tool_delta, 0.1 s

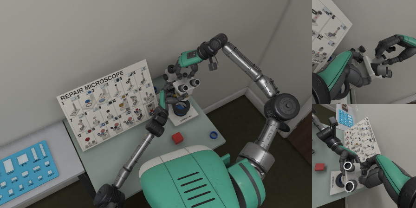R 142 946 754, 1 100 0, -100 1 8, 23, tips 15 29 124, 24 66 125, 7 66 126, -10 40 65, -21 39 59. L 129 1016 733, 86 1 51, 51 0 -86, 52, tips 15 -13 124, 23 -80 125, 6 -81 126, -10 -43 56, -22 -42 51. Base. Camera 1229, 2 84 54, 100 -2 0

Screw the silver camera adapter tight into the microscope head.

R501501499500500557484t502513495i498491497m500490496r500500497l501500497 L500500500500500500485t503471494i499516498m499515496r500500500l500500500 B500500500
